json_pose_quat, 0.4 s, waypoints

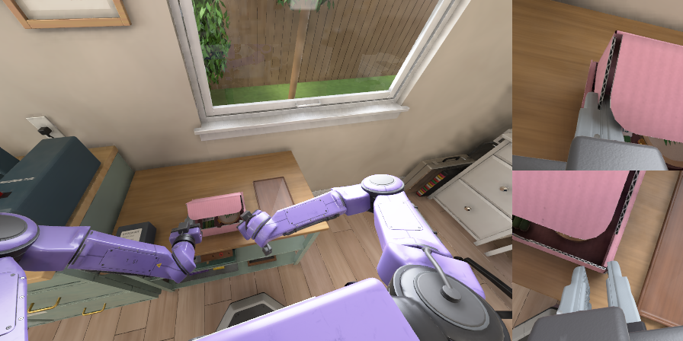R 425 -60 119, 56 15 -81, 42 -90 13, 21. L 494 146 120, 91 -5 -42, -5 -100 2, 2. Base. Camera 126 -21 750, 64 -18 -74, -26 -96 0
{"right": {"position": [0.425, -0.060, 0.119], "rotation": [0.005, -0.925, -0.228, -0.305], "gripper": 0.021}, "left": {"position": [0.494, 0.146, 0.120], "rotation": [0.023, 0.843, -0.016, 0.538], "gripper": 0.002}, "base": [0.000, 0.000, 0.000]}

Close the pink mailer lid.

{"right": {"position": [0.423, -0.064, 0.151], "rotation": [0.016, -0.902, -0.379, -0.207], "gripper": 0.080}, "left": {"position": [0.494, 0.146, 0.119], "rotation": [0.023, 0.844, -0.015, 0.535], "gripper": 0.000}}
